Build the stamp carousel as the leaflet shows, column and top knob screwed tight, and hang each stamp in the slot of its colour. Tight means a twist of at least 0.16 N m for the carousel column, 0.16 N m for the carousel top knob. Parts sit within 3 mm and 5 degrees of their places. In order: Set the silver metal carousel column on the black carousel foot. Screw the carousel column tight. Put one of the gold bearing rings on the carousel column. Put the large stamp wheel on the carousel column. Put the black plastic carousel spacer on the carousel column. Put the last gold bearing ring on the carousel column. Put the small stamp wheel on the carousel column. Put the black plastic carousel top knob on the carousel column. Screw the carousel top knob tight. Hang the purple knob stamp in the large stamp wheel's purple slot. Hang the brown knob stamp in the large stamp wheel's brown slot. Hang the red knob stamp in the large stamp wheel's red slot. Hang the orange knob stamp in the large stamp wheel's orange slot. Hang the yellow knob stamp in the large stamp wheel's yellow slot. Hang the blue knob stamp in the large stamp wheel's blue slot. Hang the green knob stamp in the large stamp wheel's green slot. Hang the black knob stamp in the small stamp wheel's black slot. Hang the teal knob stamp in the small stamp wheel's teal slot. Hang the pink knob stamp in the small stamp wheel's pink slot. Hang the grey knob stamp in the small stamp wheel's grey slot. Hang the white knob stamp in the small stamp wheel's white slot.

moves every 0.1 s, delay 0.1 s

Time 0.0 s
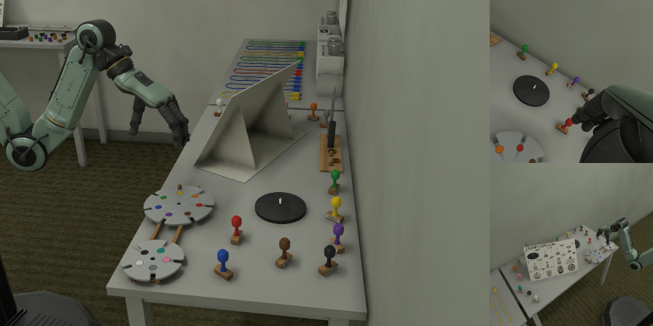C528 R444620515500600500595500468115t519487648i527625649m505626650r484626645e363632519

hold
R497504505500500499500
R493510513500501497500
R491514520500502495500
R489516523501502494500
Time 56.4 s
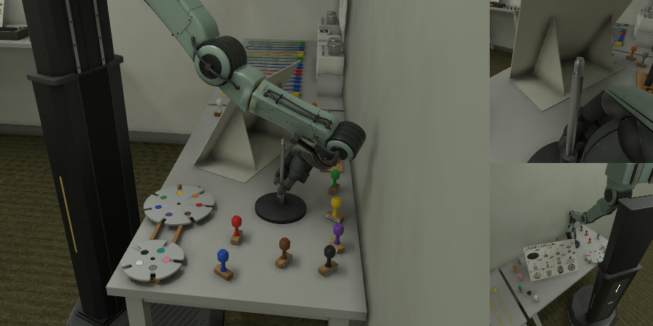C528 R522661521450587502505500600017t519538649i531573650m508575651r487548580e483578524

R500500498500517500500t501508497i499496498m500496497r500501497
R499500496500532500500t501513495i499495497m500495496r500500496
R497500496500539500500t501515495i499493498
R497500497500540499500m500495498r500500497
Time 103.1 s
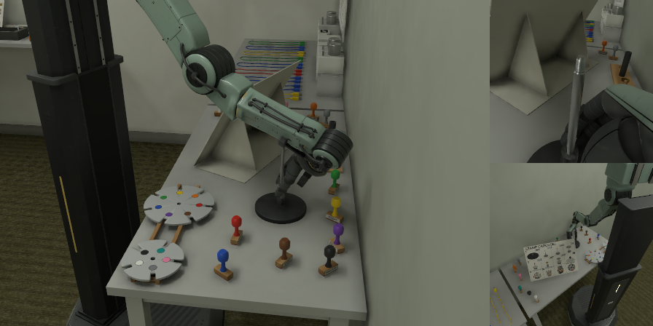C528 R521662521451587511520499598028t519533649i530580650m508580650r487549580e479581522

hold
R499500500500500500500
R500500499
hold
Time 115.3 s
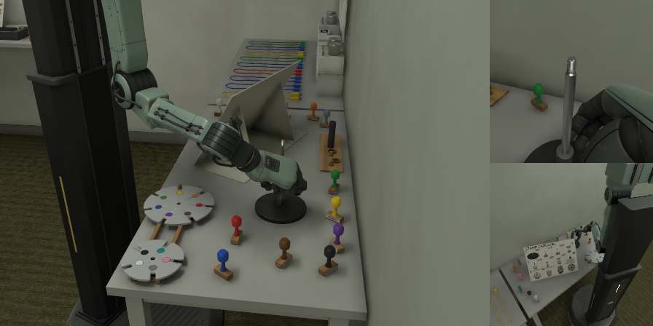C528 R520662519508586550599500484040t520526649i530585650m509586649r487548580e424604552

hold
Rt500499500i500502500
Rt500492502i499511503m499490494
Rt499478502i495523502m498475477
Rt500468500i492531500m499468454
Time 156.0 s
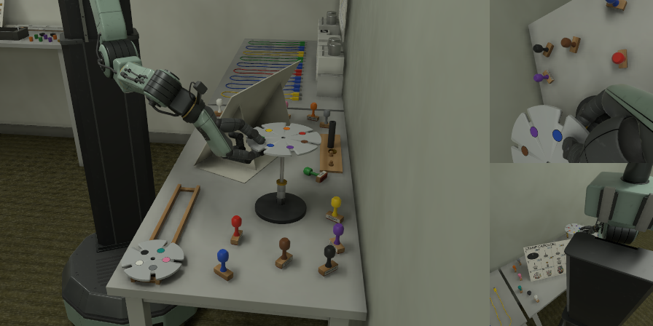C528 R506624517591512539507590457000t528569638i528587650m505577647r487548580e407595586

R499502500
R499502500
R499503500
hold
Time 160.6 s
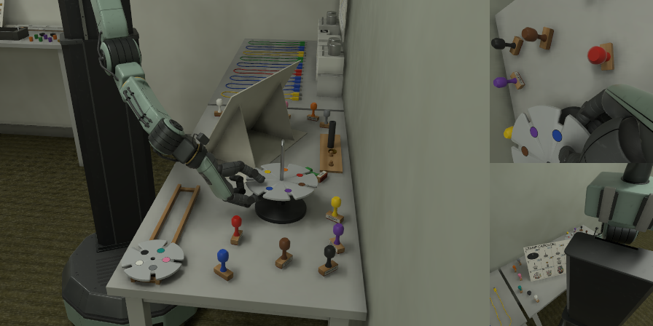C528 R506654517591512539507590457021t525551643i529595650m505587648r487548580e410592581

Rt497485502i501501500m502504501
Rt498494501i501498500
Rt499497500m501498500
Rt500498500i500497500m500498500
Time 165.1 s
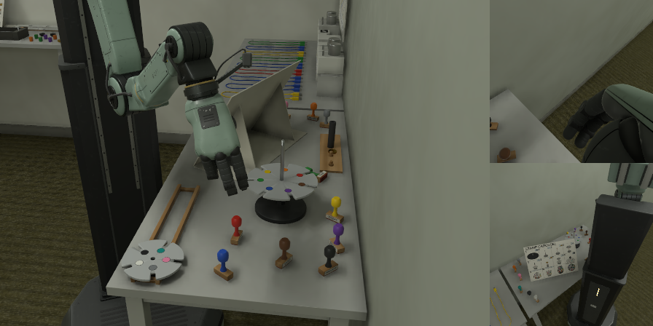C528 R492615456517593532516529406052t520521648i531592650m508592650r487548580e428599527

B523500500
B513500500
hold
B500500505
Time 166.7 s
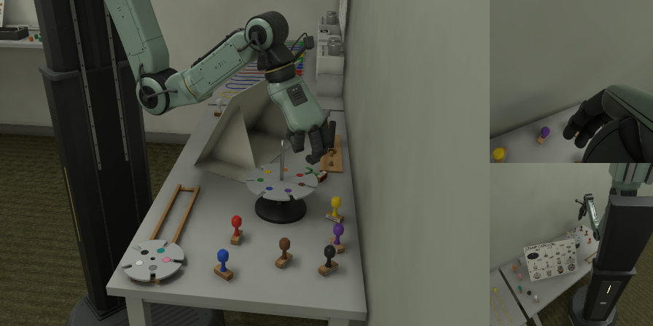C528 R532615492504593536551529419052t520521648i531592650m508592650r487548580e446599530

B500500561
R500500500 B500500557
B500500552
B500500546
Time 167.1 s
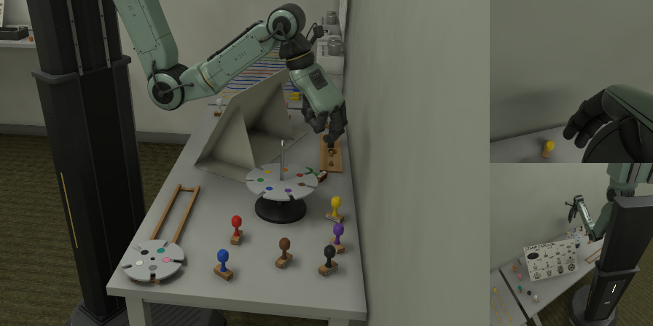C528 R542615514498593536564529429052t520521648i531592650m508592650r487548580e451599538

B500500540
B500500533
R499500499 B500500524
B500500515
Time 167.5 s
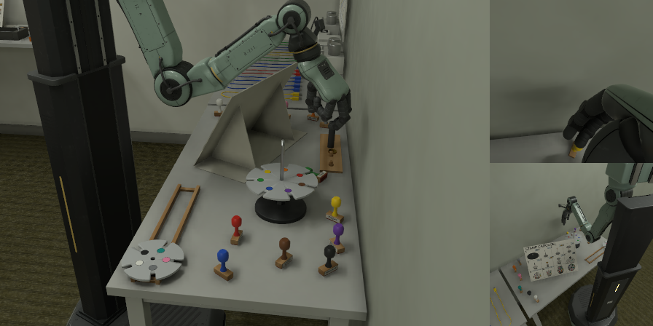C528 R547615533493593535573529438052t520521648i531592650m508592650r487548580e454599544

R500500498 B500500506
hold
hold
hold
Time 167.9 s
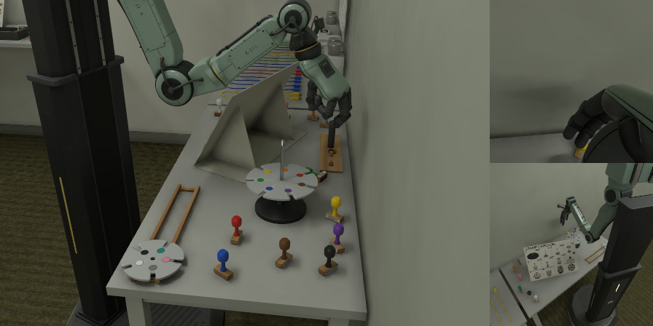C528 R548615535493593535574529439052t520521648i531592650m508592650r487548580e454599545

hold
R501503507499493501500
R502506515497484502500
R504509523495476502500
R505511529494470502500
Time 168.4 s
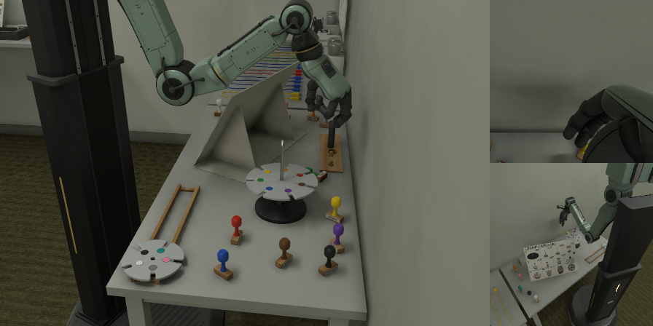C528 R548617538487594532580529448052t520521648i531592650m508592650r487548580e455599546

R504513533493466502500
R503513534493464501500
R503513534493464500500
R503513535493464499500
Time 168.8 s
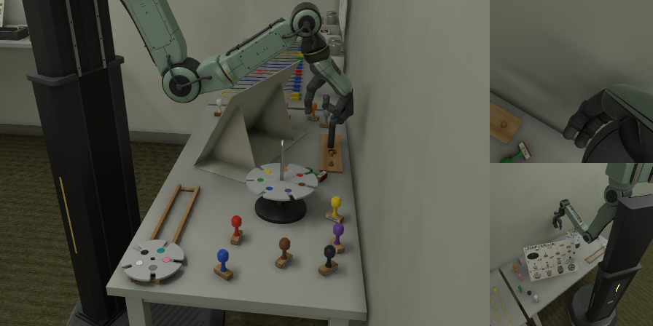C528 R549622551473596511596528490052t520521648i531592650m508592650r487548580e458598549

R502514535494464497500
R502514535494464496500
R504514537495464495500
R507513540497464493500
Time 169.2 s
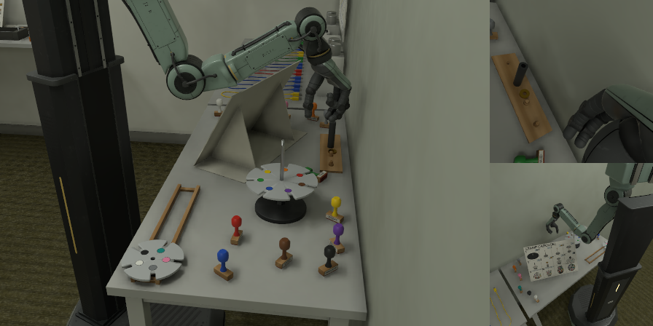C528 R550628565477596486588527540052t520521648i531592650m508592650r487548580e459597553

R513513543499465491500
R518513546502466490500
R521513547505467490500
R523512546506468490500
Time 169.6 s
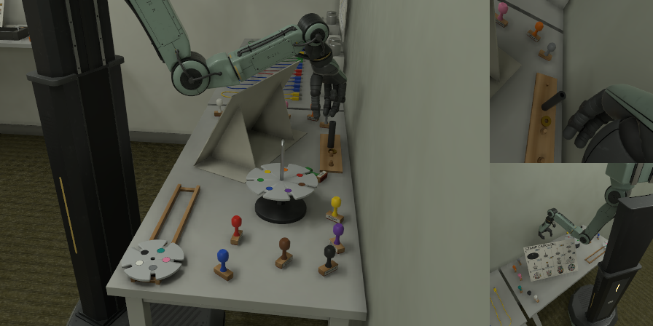C528 R556634584500597476557520579052t520521648i531592650m508592650r487548580e462596558

R522512543507470491500
R521512539508473492500
R519514532508477494500
R515516526507482495500
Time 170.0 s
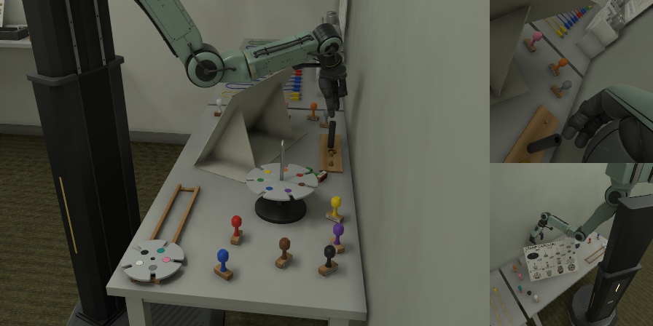C528 R566640604520597490517507598052t520521648i531592650m508592650r487548580e471591562

R508519515505489497500
R503519506502495499500
R501511501
hold
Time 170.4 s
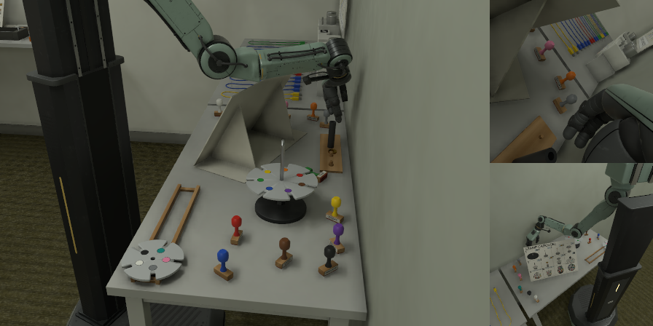C528 R571648612525597500498501600052t520521648i531592650m508592650r487548580e478587564

R499500499
hold
R500502500t500501500i500499500m500499500
R497509500501500500500t500504500i500495500m500495500
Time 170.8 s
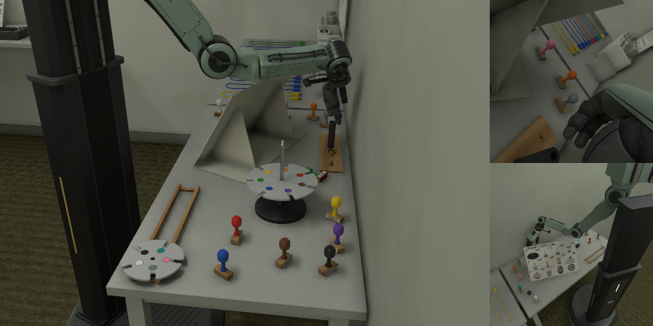C528 R571649612526597500498500600052t520521648i531592650m508592650r487548580e478587564

R494517501t500508500i500492500m500492500
R494522501t499510500i500490500m500490500
R497521501500500499500t499510500i500489500m500489500
R498517500t500509500i500489500m500489500
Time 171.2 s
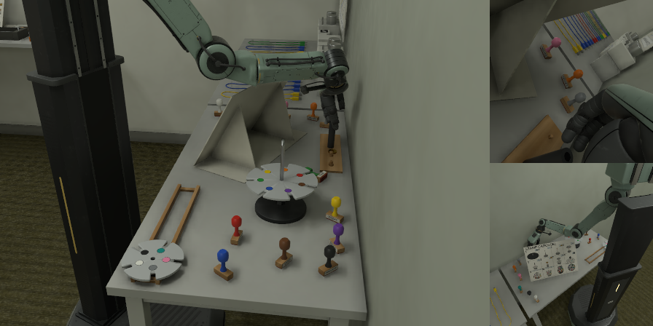C528 R569655612525597501498500600037t520528648i531584650m508584650r487548580e477588564

R498513499t500509500i500490500m500490500
R499508499t500508500i500496500m500495500
R499504500t500502500i500497500m500497500
Rt501499500m500499500
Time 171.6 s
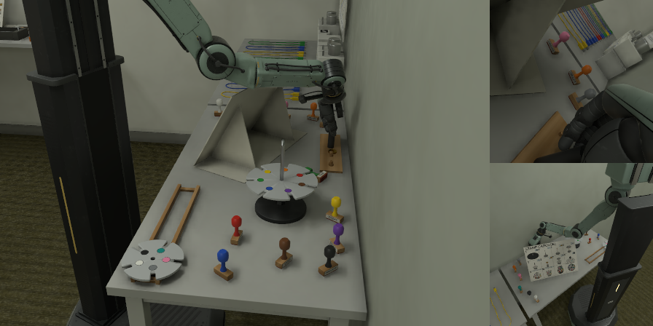C528 R568662612526597501498500600015t519538648i531573650m508572650r487548580e477588564

R500501500t501503499i499496499m500498499r500500498
Rt501508497i499496498m500497498r500500496
hold
Rt501509498i499494499m500496499r500500496
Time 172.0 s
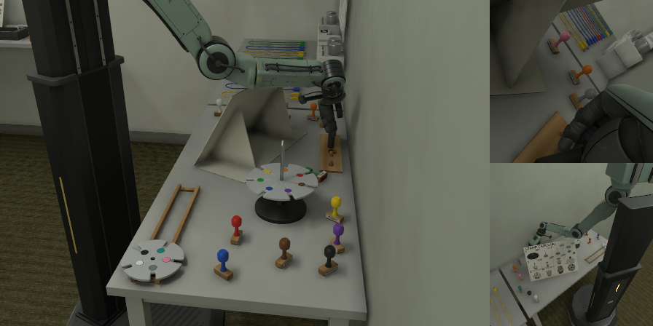C528 R568662612526597501498500600014t519538648i531571650m508571649r487548578e477588564

Ri499494499r500500497
Rr500500497
Rr500501497
R500498500
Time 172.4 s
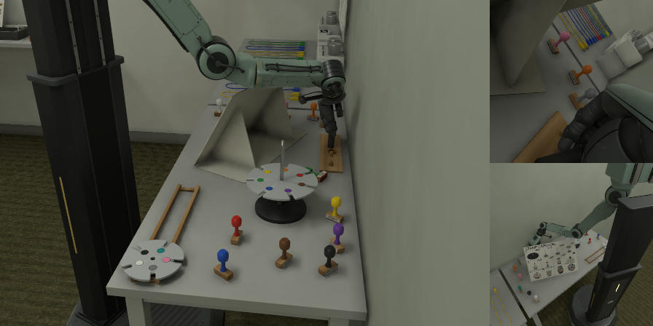C528 R568662612526597501498500600013t520538648i531571650m508570650r487548574e477588564

R500494500r500501497
R500489500
R500484500r500501497
R500479500
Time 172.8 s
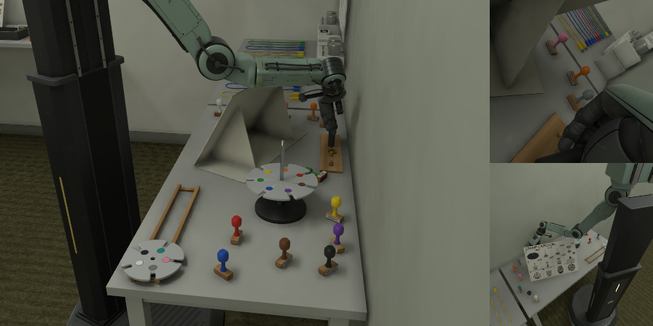C528 R568659612526596501498500600013t520538648i531571650m508570650r487550570e476588563

R499476500
R499484500r500502499
hold
hold
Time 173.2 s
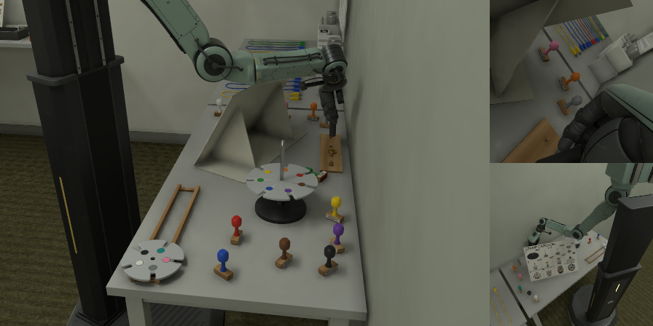C528 R568651612526596501498500600013t520538648i531571650m508570650r486551568e475589563

hold
hold
hold
R498492496500501500500
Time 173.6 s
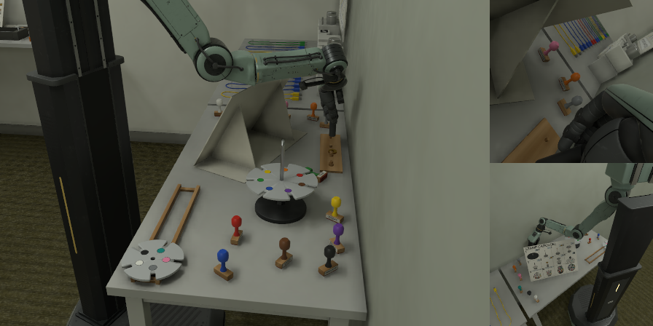C528 R568651612526597501498500600013t520538648i531571650m508570650r486552567e475589563

R495485491501503500500
R489481480501506500500
R483480469500508501500
R479478460500511501500
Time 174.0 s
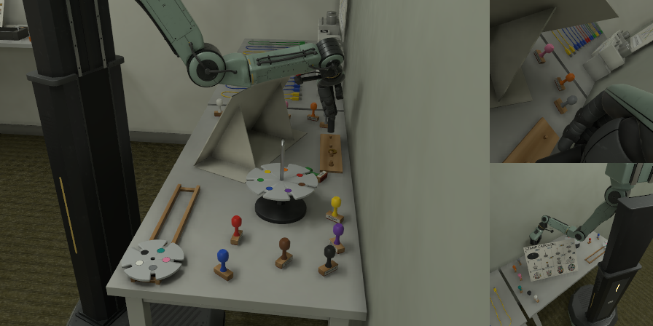C528 R566645608526596500503499600013t520539648i531571650m508570650r486552567e470592561

R476477455500513501500
R474477453500513501500
R474477452500513501500
R474478452500513501500
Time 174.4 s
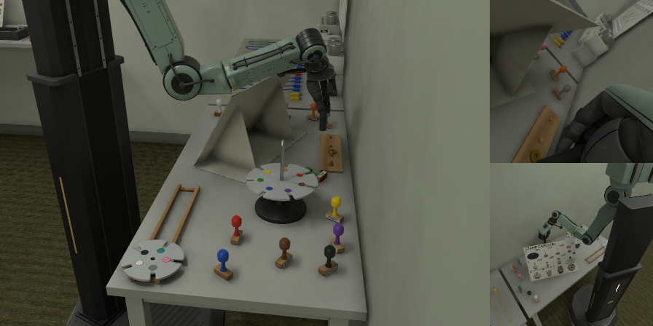C528 R554634586526597496523498597013t520539648i531571650m508570650r486552567e456598554

R474478453500513501500
R475478453500513502500
R475477453500514502500
R475477453499514501500
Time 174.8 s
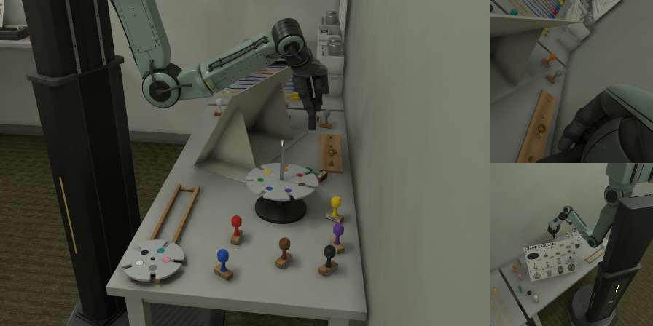C528 R543624565524597492542497591013t520539648i531571650m508570650r486552567e445602550

R475477452499513501500
R474478452500513502500
R475477453500513502500
R475478453500513501500
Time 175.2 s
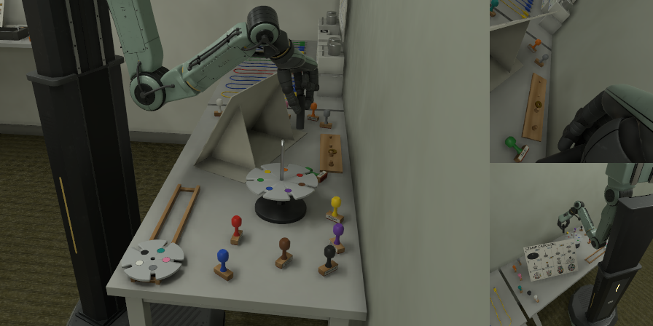C528 R532613544521597489559497580013t520539648i531571650m508570650r486552567e438603547

R476480454500513501500
R479485461499511501500
R484492469499509501500
R491503481499506502500
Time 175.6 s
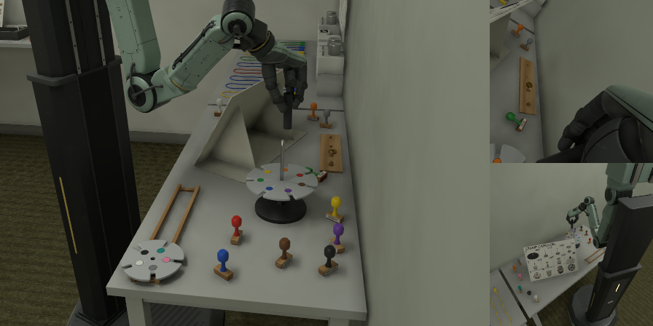C528 R522605526519597486572496569013t520539648i531571650m508570650r486552567e436603544

R496510491
R499508497
R500502499500500500500
R500500500
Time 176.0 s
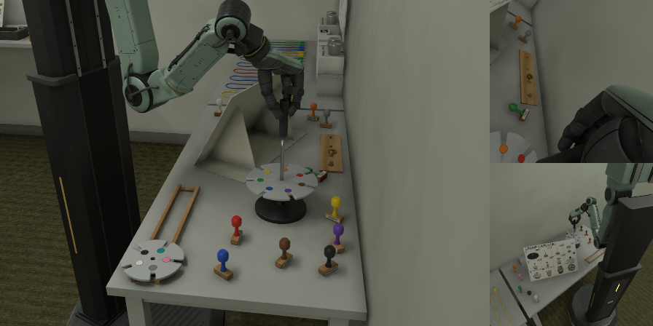C528 R520608522517597485575497566013t520539648i531571650m508570650r486552567e434603544

hold
hold
R501503501
R502506501
R501507501
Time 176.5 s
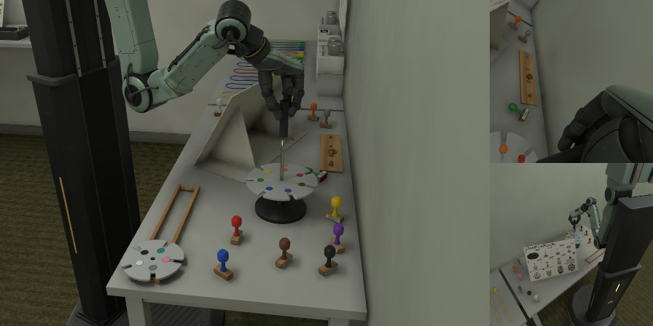C528 R521609522517597485575497566013t520539648i531571650m508570650r486552567e434603545

R500507500
R500505500
R500504500
R500503500
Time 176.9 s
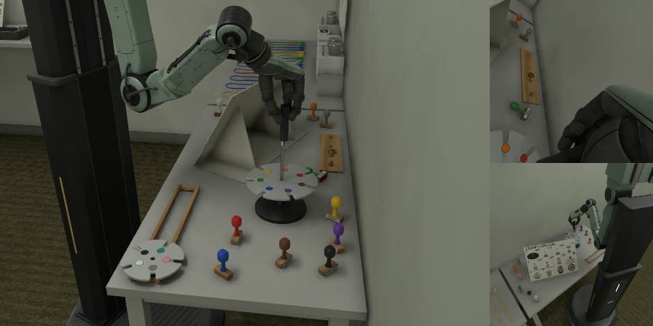C528 R521612522517597485575497566013t520539648i531571650m508570650r486552567e432603545

R500503500
R500503500
R500504500
hold
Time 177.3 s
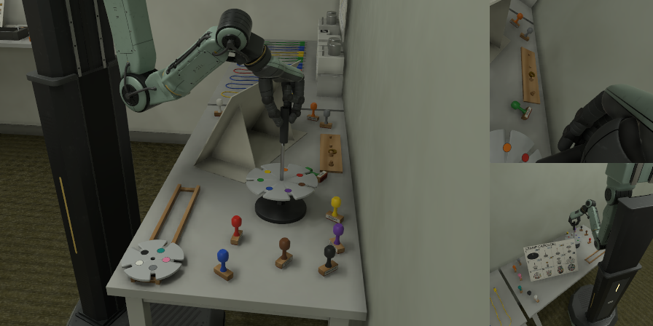C528 R521613522517597485575497566013t520539648i531571650m508570650r486552567e431604546

hold
hold
R500502500
R500505500
R500505500
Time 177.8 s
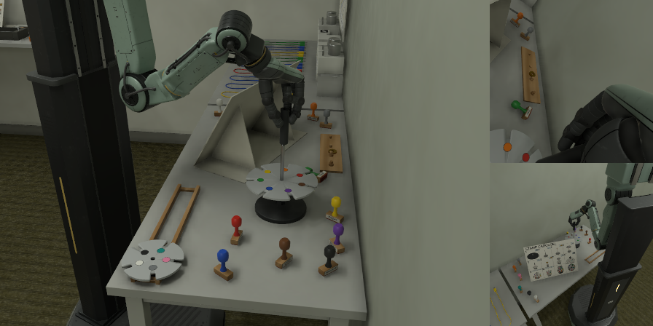C528 R521614522517597485575497566013t520539648i531571650m508570650r486552567e431604546

R500504500
R499505500
R499506500
hold
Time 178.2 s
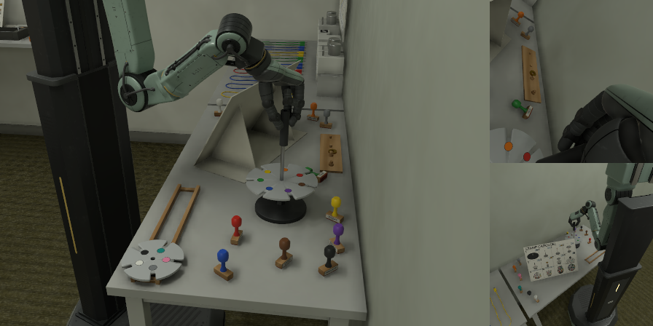C528 R521615522517597485575497566012t519539648i531571650m508570649r486552567e430604547

R500504500
hold
hold
R500502500
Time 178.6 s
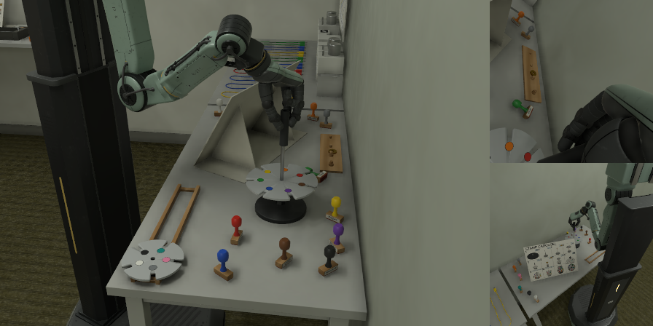C528 R521616522517597485575497566012t519539648i531570650m508570649r486552567e430604547

R500501500
hold
R500501501
R499501500
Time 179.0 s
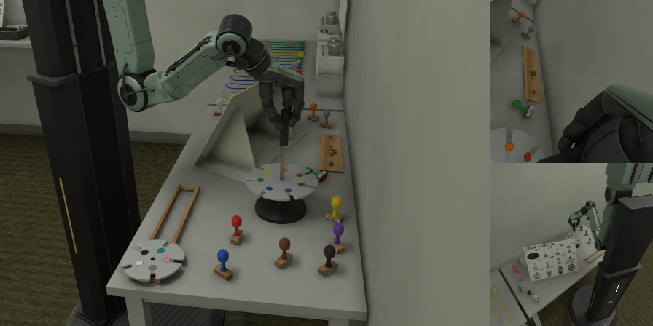C528 R521616522517597485575497566012t519539648i531570650m508570649r486552567e430604547

hold
hold
hold
R501500499
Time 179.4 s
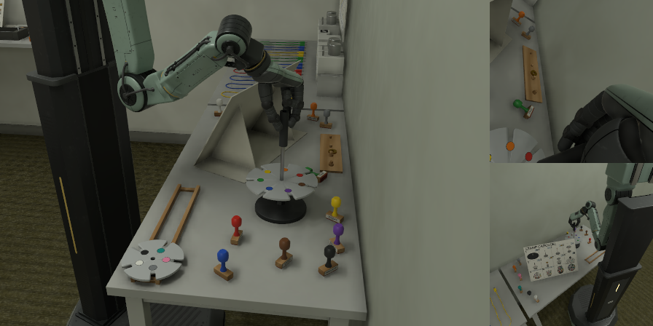C528 R521616522517597485575497566012t520539648i531571650m508570650r486552567e430604547

hold
R501500500
hold
hold
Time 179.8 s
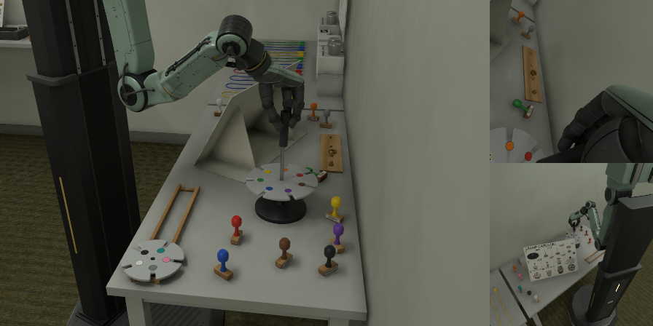C528 R521616522517597485575497566012t520539648i531571650m508570650r486552567e430604547

R500500501
hold
R499501500
hold
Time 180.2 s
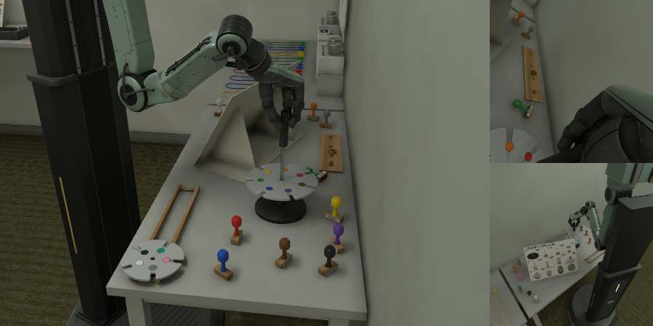C528 R521616522517597485575497566012t520539648i531571650m508570650r486552567e430604547

R500502500
hold
hold
hold
R500506500
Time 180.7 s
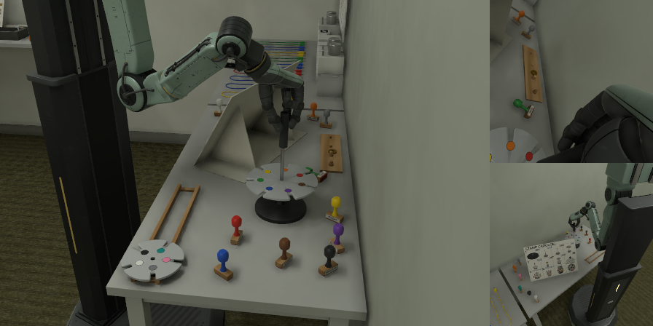C528 R521617522517597485575497566012t520539648i531571650m508570650r486552567e430604547

R500514500
R500525500
R500532500
R500536500
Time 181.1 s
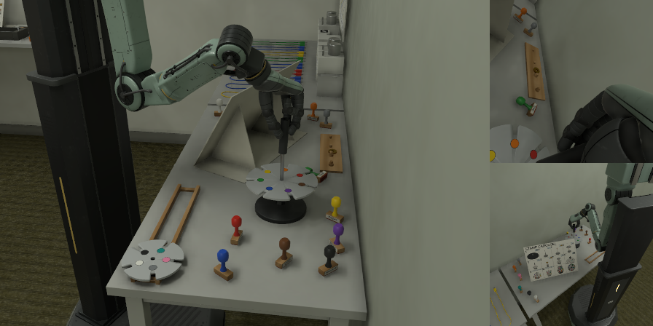C528 R521623522517597485575497566012t520539648i531571650m508570650r486552567e427604549

R500534500
R500526501
R500516500
R500510500
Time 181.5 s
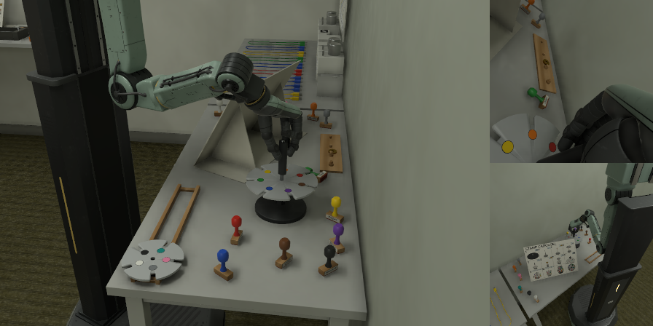C528 R521637522517597485575497566012t520538648i531570650m508569649r486552567e423604552

R500507501
R500504501
R500503500
hold
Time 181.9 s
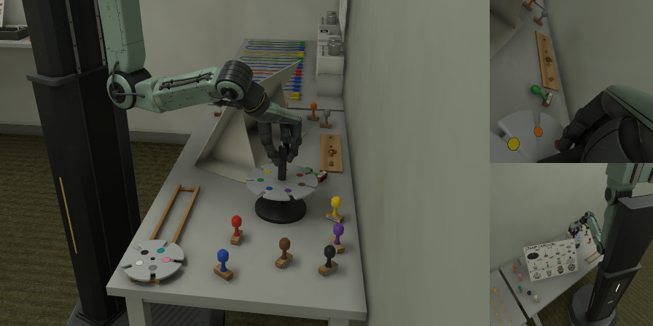C528 R521641522517597485575497566012t520538648i531570650m508569649r486552567e422604552

hold
hold
Rt500504499i500497499m500499500
Rt500501500i500499500m500499500
Rt500499500i500501500m500501500
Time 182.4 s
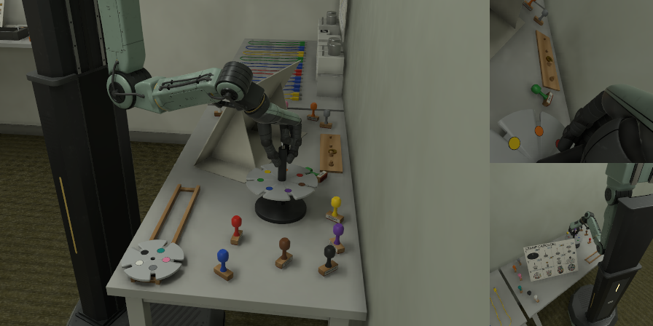C528 R521641522517597485575497566012t520538648i531570650m508570650r486552567e422604553

hold
Rt500499500i500501500m500502500
Rt500499500i500502500
Rt500495500i500506500m500506500r500500501
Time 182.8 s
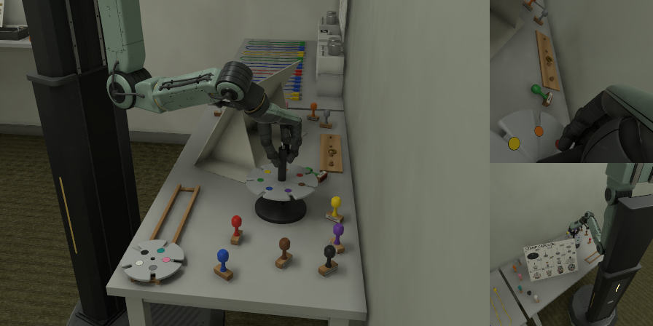C528 R521641522517597485575497566016t520536649i531572650m508571650r486552567e422604553

Rt500492500i500510500m500510500r500498505
Rt500491500i500511500m500512500r500499506
Rr500499506
Rt500498500r500499506
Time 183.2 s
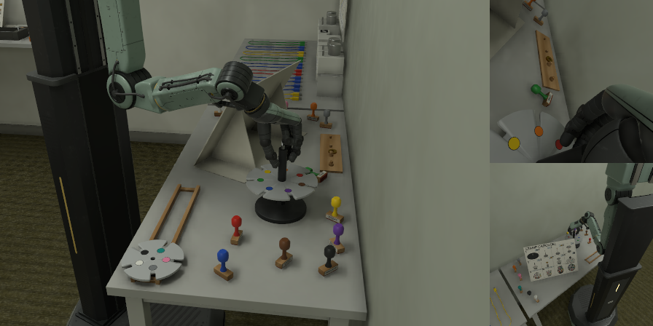C528 R521641522517597485575497566033t520529649i531581650m508581650r487551572e422604552

Rr500498505
Rt500501500r500498504
Rr500499503
R500497500
